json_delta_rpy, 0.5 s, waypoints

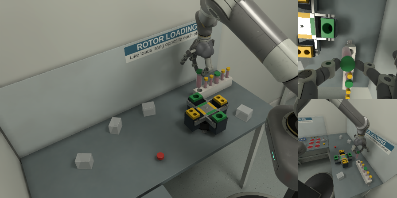R 390 -496 214, 4 -3 -100, 67 -74 5, 28, tips 0 -26 176, 30 105 171, 0 25 178, -30 106 170. Base. Camera 412 621 980, 17 -74 -65, -98 -17 -6

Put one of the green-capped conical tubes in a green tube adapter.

{"arm": {"position": {"x": 13.2, "y": 93.6, "z": 32.8}, "rotation": {"roll": 0.3, "pitch": 0.3, "yaw": 0.0}, "grip": 0.09, "thumb": {"thumb_x": 0.0, "thumb_y": 9.9, "thumb_z": -2.9}, "index": {"index_x": 0.0, "index_y": -9.3, "index_z": 4.7}, "middle": {"middle_x": 0.0, "middle_y": -15.4, "middle_z": -5.0}, "ring": {"ring_x": 0.0, "ring_y": -11.7, "ring_z": 6.1}}}
